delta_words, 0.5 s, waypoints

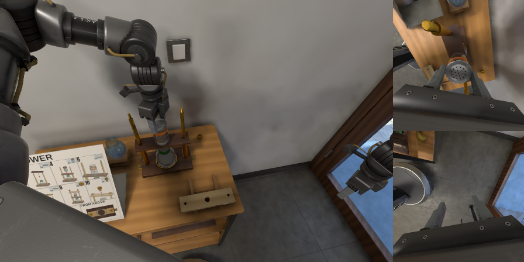R 518 623 270, 0 100 0, 81 0 59, 62. L -133 487 451, 0 100 0, 32 0 95, 57. Base. Head 21 49. Camera 745, 0 76 65, 100 0 0

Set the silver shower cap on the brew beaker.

R right 0 tipaway 0 L down 1 near 1 tipaway 0 open 20 B500500500
